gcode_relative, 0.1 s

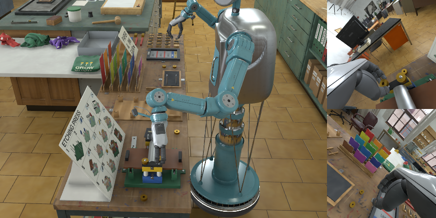R 345 -420 210, 0 0 -100, 100 0 0, 27, tips 14 26 124, 21 68 125, 4 68 125. L 395 677 132, 0 0 -100, 25 -97 -1, 17, tips 16 -32 124, 24 -64 125, 6 -64 125. Base. Camera 340 1636 949, 3 -85 -53, -100 -4 0

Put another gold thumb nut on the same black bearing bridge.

T1 G91 G1 X0.0 Y0.0 Z0.0 A0.0 B0.0 C0.0 S27.4
T2 G91 G1 X0.0 Y0.2 Z-4.2 A0.0 B0.0 C0.0 S2.1
